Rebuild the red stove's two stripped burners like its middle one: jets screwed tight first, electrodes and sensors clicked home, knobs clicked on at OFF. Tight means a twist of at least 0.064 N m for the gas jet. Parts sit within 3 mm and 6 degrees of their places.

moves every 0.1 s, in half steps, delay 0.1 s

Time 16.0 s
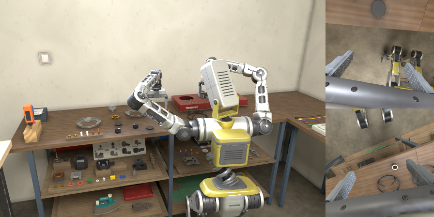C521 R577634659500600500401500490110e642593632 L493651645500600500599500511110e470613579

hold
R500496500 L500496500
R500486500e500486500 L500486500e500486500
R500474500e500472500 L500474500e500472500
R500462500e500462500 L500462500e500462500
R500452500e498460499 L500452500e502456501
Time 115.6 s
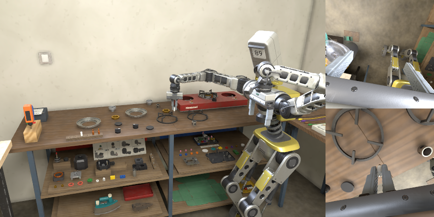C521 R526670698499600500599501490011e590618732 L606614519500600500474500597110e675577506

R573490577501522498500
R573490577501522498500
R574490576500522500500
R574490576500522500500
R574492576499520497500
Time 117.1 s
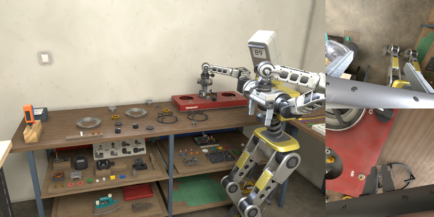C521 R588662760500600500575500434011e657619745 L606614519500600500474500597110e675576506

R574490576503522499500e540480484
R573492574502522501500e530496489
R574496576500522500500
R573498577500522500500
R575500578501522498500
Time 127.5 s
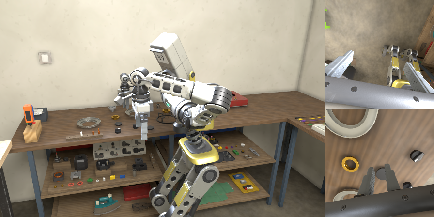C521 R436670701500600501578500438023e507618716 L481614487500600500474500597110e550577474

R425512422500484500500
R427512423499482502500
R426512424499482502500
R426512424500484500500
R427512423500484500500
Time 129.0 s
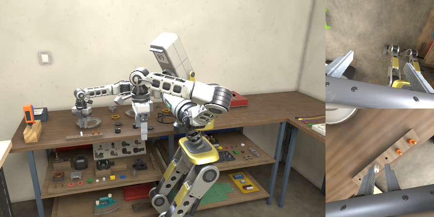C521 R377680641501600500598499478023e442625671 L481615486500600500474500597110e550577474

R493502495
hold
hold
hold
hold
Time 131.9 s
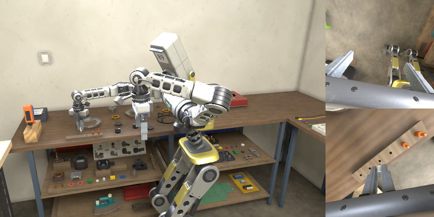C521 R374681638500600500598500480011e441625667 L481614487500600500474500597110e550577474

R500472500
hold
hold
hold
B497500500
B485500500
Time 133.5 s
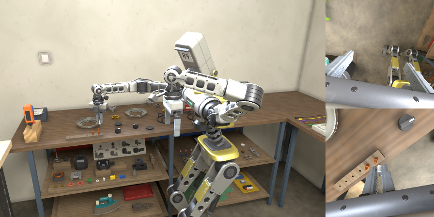C521 R403674645500600500598500481011e469622674 L510614494500600500474500597110e579577482

hold
hold
hold
hold
R518498520500504500500
R538498541500510500500
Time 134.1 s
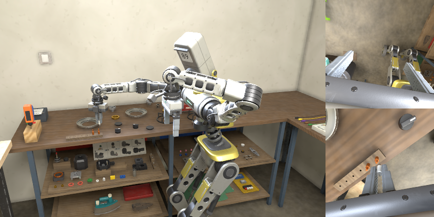C521 R403674645500600500598500481011e469622674 L510614494500600500474500597110e579577482

R557498561500514500500
R568496571498516499500
R573496577498518499500
R575496578501518498500
R573496577501518498500
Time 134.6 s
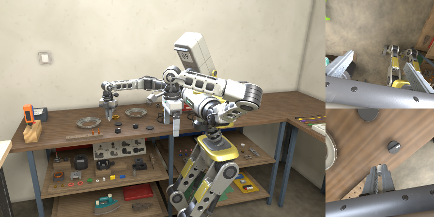C521 R418673661499600500595501468011e482623696 L510614494500600500474500597110e579577482

R573496577499518497500
R575498578498518499500
R573498577500518500500
R574496576500518500500
R574498576499518497500
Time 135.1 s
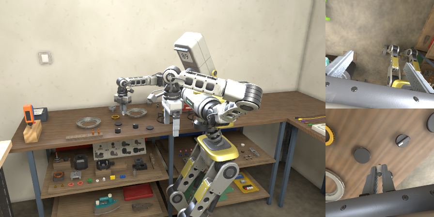C521 R438672682499600500588501452011e503621714 L510614494500600500474500597110e579577482

R573498577499518497500
R573498577500516500500
R574500576500516500500
R574500576501518498500e587496514
R574498576501518498500
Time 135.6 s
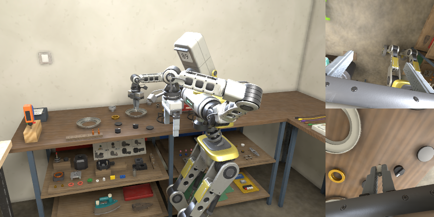C521 R459672703499600500579500439011e529618722 L510614494500600500474500597110e579577482

R574498576500518500500
R576500577500518500500
R574500576500518500500
R574500576501518498500e568500489
R574498576501518498500
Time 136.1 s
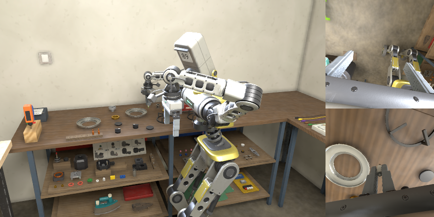C521 R479671724500600500567500426011e552616722 L510614494500600500474500597110e579577482

R573498577500518500500
R576500577500518500500
R574500576500518500500e542500485
R574498576500518500500e540504484
R574498576501518498500e531504487
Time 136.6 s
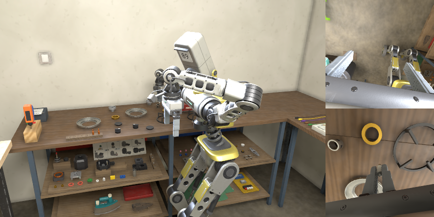C521 R500671745500600500554500416011e567615718 L510615494500600500474500597110e579577482

R577500575501518498500
R575500574500518500500
R575498574500518500500
R575498574501516498500
R577500575503516499500e495504504
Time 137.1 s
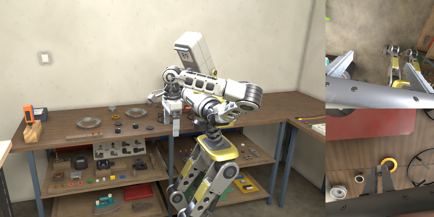C521 R521671765500600499538499408011e573615715 L510614494500600500474500597110e579576481

R574500576503518499500e484508509
R572500572501518498500e475508512
R562504562501516498500
R551512550500512500500
R531524533
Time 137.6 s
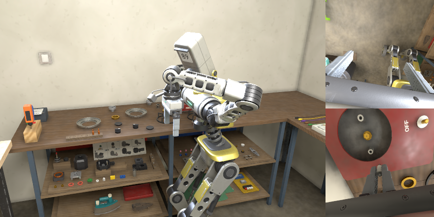C521 R541671784500600499523499403011e568617717 L510614494500600500474500597110e579577482

R515532517503504499500
R505524506
hold
hold
hold
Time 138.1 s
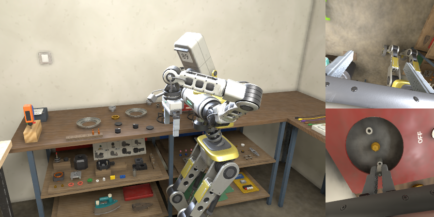C521 R545677789500600500520500402011e564619719 L510614494500600500474500597110e579577482

R497506501
R496514499
R496518499
R497518501
hold
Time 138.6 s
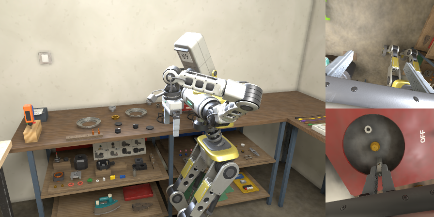C521 R545680789500600500520500402011e564620719 L510614494500600500474500597110e579577482

hold
R500500500
hold
R500502500
R500510500
R500520500
R500522500
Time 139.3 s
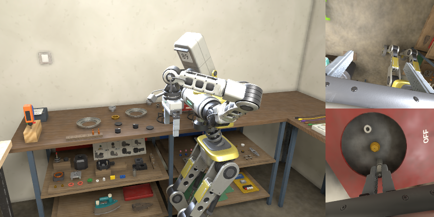C521 R545682789500600500520500402011e564622719 L510614494500600500474500597110e579577482

R500522500
R500522500
R500524500
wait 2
R500510500
R500500500
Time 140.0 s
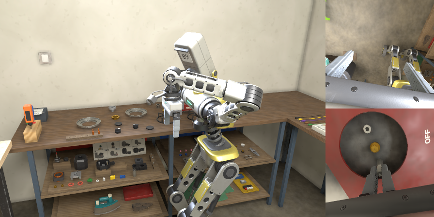C521 R545682789500600501520501402011e563622719 L510615493500600500474500597110e579577482

R500496500
hold
hold
R500496500498500499512
hold
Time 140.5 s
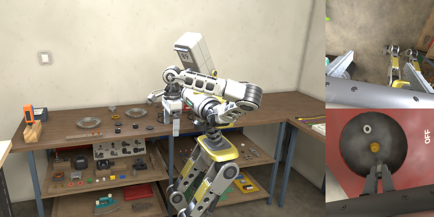C521 R545682789500600500520500402011e564622719 L510614494500600500474500597110e579577482

R500498500500500500500
hold
R499486497
R496460495
R484448484500498500500
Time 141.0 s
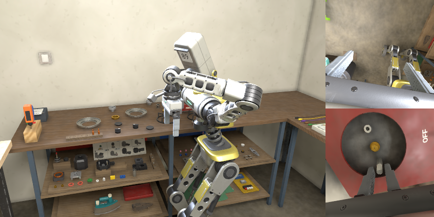C521 R544680789500600500520500402023e563621719 L510614494500600500474500597110e579577482

R468454468500494500500e527478489
R452470450500492500500e536490486
R435488436500490500500
R426500427500488500500
R422506422497488501500
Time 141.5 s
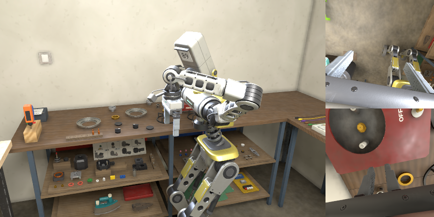C521 R532671776500600501526501404023e571616716 L510614494500600500474500597110e579576482

R422506422497488501500
R422506422499488502500e500504500
R422506422500488500500e493504503
R421504421500488500500e482504509
R421504421497486501500
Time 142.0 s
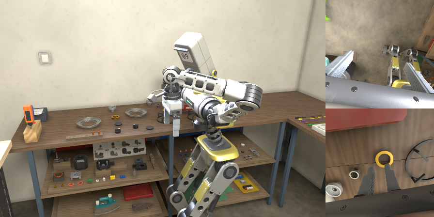C521 R511673755501600501537500407023e572616716 L510615494500600500474500597110e579577482

R422506422497488501500
R424506423500488500500
R424504423500488500500e453504516
R422504422499488502500e444512517
R421504424499488502500e435508516
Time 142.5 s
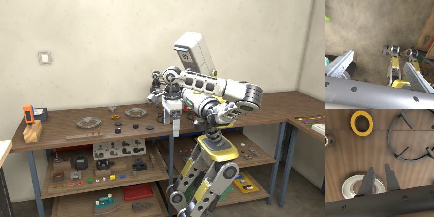C521 R490674734501600500548500412023e562615720 L510615494500600500474500597110e579577482

R421504424500488500500e427502515
R425506422500488500500e424508511
R422504422499488502500
R424506423499486502500
R422504422500488500500
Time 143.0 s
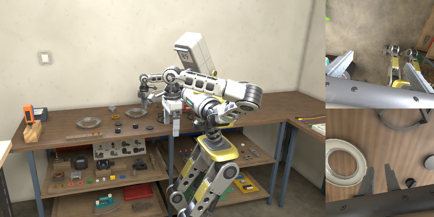C521 R468675713500600500557500418023e542617723 L510614494500600500474500597110e579577482

R422506422500488500500
R421504424500488500500
R423504425500488500500
R424506423499488502500
R422506422499488502500
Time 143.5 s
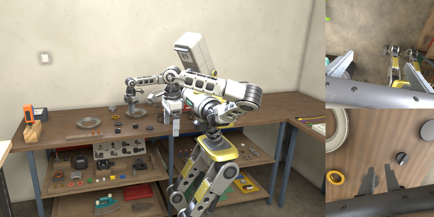C521 R447676692501600500567500425023e516620720 L510614494500600500474500597110e579577482

R422504422500488500500e410508455
R422504422500488500500e413502447
R424504423499488502500
R424504423499488502500
R422504422502488501500
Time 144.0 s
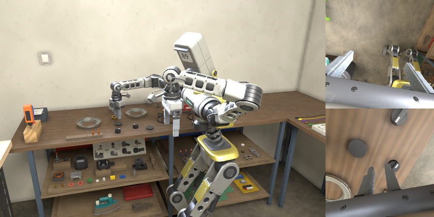C521 R426677671501600500575499433023e492622706 L510614494500600500474500597110e579577482

R422504422502488501500
R426506424499488502500
R428508428499488502500
R437508440501490503500
R452506453501492503500
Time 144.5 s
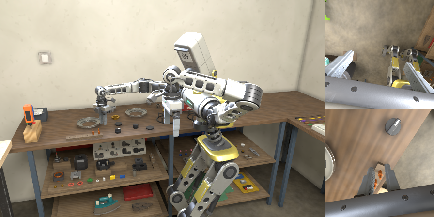C521 R406679650501600500582499442023e473624682 L510614494500600500474500597110e579577482

R469504471
R485502490500498500500
hold
hold
hold
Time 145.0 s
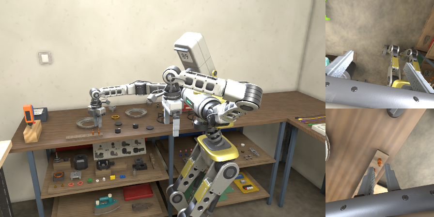C521 R400680645500600500583500445023e468624670 L510614494500600500474500597110e579577482

hold
R500530500
R500556500
R500560500
R500544500
R500524500
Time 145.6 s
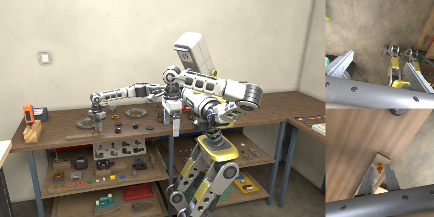C521 R400689645500600500583500445023e468628669 L510614494500600500474500597110e579577482

hold
hold
R500500500500500500478
R500500500
hold
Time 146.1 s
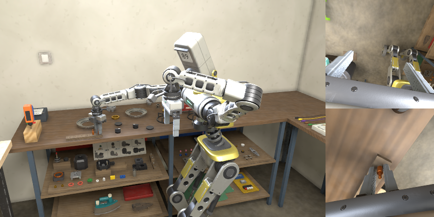C521 R400692645500600500583500445011e468630668 L510614494500600500474500597110e579577482

hold
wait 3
R500480500
R500458500
R500442500
R500440500
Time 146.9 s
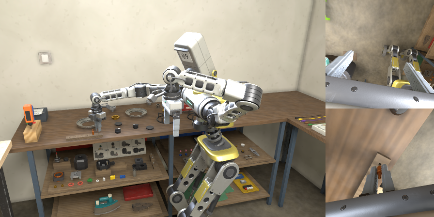C521 R400686645500600500583500445010e468628669 L510614494500600500474500597110e579577482

R500444500
R500452500
R500470500
hold
hold
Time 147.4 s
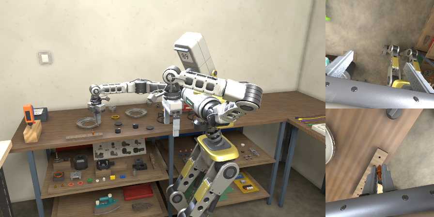C521 R400674645500600500583500445010e468622670 L510614494500600500474500597110e579577482

hold
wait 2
B496500500
B488500500
B479500500
B470500500
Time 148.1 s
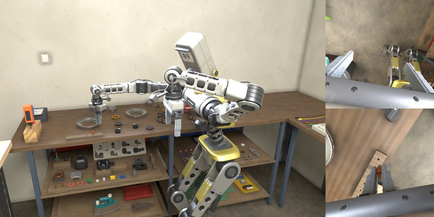C521 R403675646501600500583500445010e470622670 L513615495500600500474500597110e581577482

B462500499
B455500499
B448500500
B443500500
B438500499
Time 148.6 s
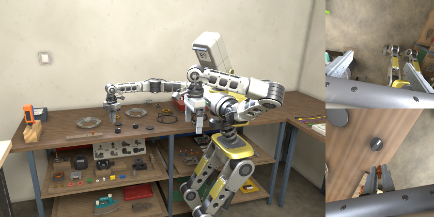C521 R426675652500600500583500444010e491622676 L536615501500600500474500597110e602577488

B435500499
B432500499
B431500499
B431500499
B431500500
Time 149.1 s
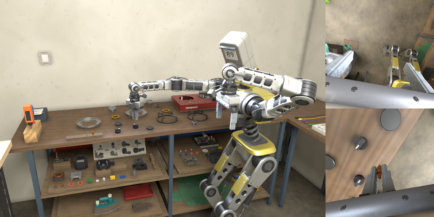C521 R462675662500600500583500444010e526622686 L571614510500600500474500597110e636577497

B433500500
B436500499
B441500499
B446500500
B452500500
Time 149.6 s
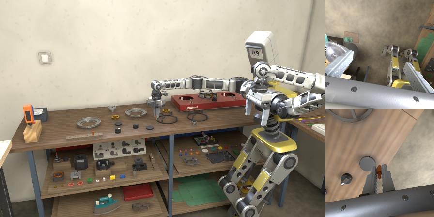C521 R496674671500600500583500444010e561622695 L605614519500600500475500597110e671577506

B458500499
B466500499
B474500500
B483500500
B491500500
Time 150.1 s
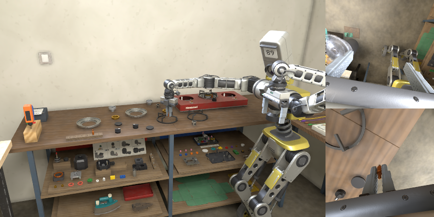C521 R515674676500600500583500444010e582622700 L623614524500600500475500597110e691577511

hold
hold
hold
hold
R503500502
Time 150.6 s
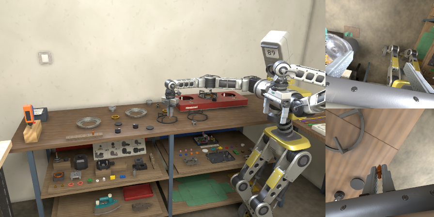C521 R516675676500600500583500444010e584622701 L624614524500600500475500597110e693577511

R519498518500502500500
R537496538500506500500
R557492559500508500500
R569490569498508499500
R575490574498510499500
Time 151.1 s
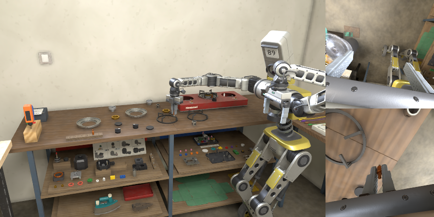C521 R525673686500600500580501440010e589622714 L624614524500600500475500597110e693577511

R577492575499510497500
R576492577501510498500
R574490576501510498500
R575490574498510499500
R575492574498510499500
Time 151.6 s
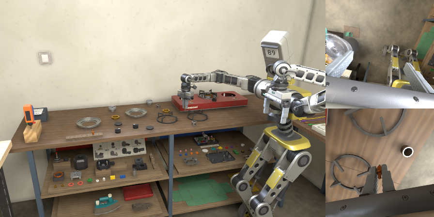C521 R546671706500600500574500433010e608622737 L624614524500600500475500597110e693577511

R574492576501510498500
R574490576501510498500
R574490576500510500500
R575492574500510500500
R575492574501510498500
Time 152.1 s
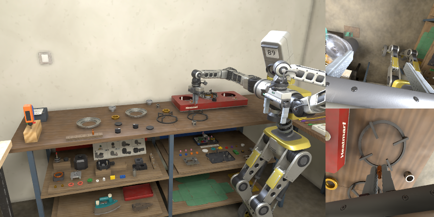C521 R567668727499600500568500426010e632620750 L624614524500600500475500597110e693577511

R574490576499510497500e585498517
R574490576498510499500
R574492576500510500500
R575490574501508498500
R575490574501508498500
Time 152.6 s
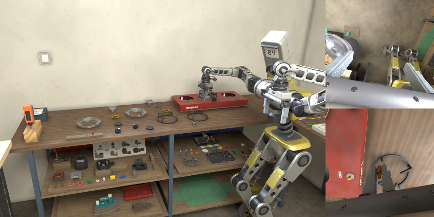C521 R587666747500600500560500420010e657618753 L624614524500600500475500597110e693577511

R574492576500510500500e572504491
R573492574500510500500e564508488
R573494574500510500500
R574496576501510498500
R576500577501510498500
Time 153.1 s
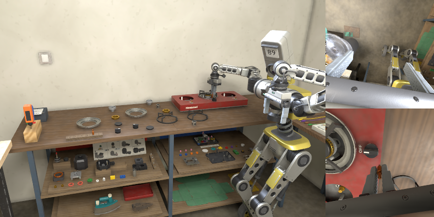C521 R608664767500600499553499415010e675618750 L624615524500600500475500597110e693576511

R574504576502510501500e542504485
R574508576502510501500e536510486
R575512574501510498500
R574514573501510498500
R573514574500510500500
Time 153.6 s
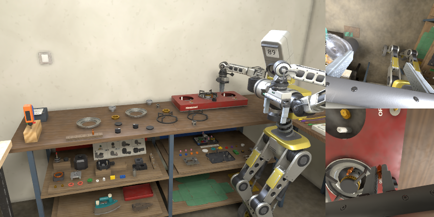C521 R628666788500600500545500411010e686618747 L624614524500600500475500597110e693576511

R573512574500510500500e504504498
R574514576501510498500e497508501
R574514576503510499500
R572514572503510499500
R563516563501508498500
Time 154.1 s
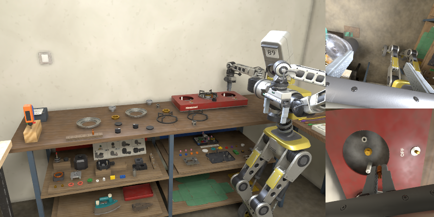C521 R649670808500600500536500407010e686619746 L624614524500600500475500597110e693577511

R550520551500506500500
R529530535500504500500
R514536519503502499500
R504524508
hold
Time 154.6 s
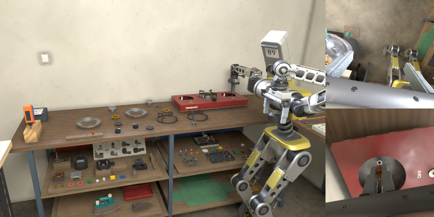C521 R659677818500600500532500405010e680621749 L624614524500600500475500597110e693577511

hold
hold
R498506499
R498514499
R500518500
R500518500
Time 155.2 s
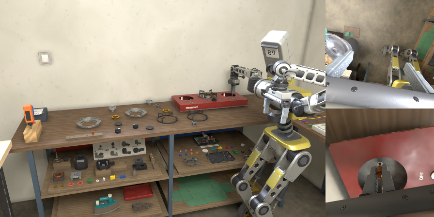C521 R659679818500600500532500405010e680622749 L624614524500600500475500597110e693577511

hold
hold
hold
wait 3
R503500499
hold
